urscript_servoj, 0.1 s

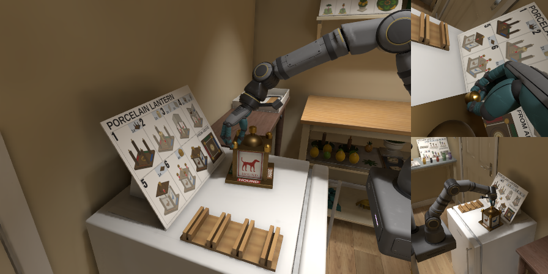R joints 14 26 13 91 33 42 -70, 560 55 132, 0 0 -100, 70 72 0, 12, tips 11 27 104, 19 52 105, 3 50 104. Torso joints 542. Base. Camera 343 727 459, 39 -83 -40, -91 -41 -3
servoj([0.2477, 0.4618, 0.2271, 1.5955, 0.5712, 0.7378, -1.2218])
rq_move(218)
set_thumb([0.011, 0.027, 0.104])
set_index([0.019, 0.052, 0.105])
set_middle([0.003, 0.050, 0.104])
set_torso([0.542])
set_base([0.000, 0.000, 0.0000])

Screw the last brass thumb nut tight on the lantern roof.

servoj([-0.0460, 0.3302, -0.0133, 1.7737, 0.3618, 0.4339, -0.5308])
rq_move(255)
set_thumb([0.016, 0.050, 0.094])
set_index([0.017, 0.034, 0.098])
set_middle([0.004, 0.044, 0.102])
set_base([0.000, 0.000, -0.0001])
